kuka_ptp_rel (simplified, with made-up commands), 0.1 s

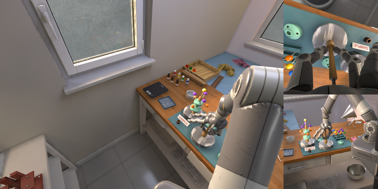R joints -6 34 -15 109 7 44 -101, 577 -47 119, 2 4 -100, 37 93 5, 18, tips 0 -22 176, 30 125 157, 0 19 178, -30 124 157. Torso joints 899. Base. Camera 15 188 871, 66 28 -70, 39 -92 0

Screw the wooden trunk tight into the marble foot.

PTP_REL {A1 1.27, A2 -0.06, A3 1.50, A4 -0.21, A5 -1.46, A6 0.16, A7 -4.67}
GRIP(10.8)
SET_thumb({thumb_x 0.0, thumb_y 1.2, thumb_z 0.0})
SET_middle({middle_x 0.0, middle_y -1.7, middle_z 0.0})
